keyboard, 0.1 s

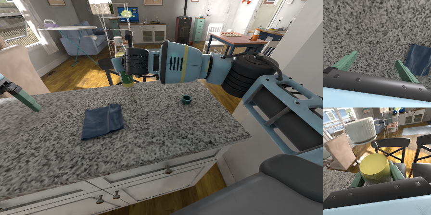R -181 192 502, -52 32 80, 84 0 55, 59. L -438 224 218, -3 99 10, 95 0 31, 110. Camera 1253, 0 69 73, 100 0 0

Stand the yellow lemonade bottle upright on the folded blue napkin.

R> a5 r3 s17 q1 x9
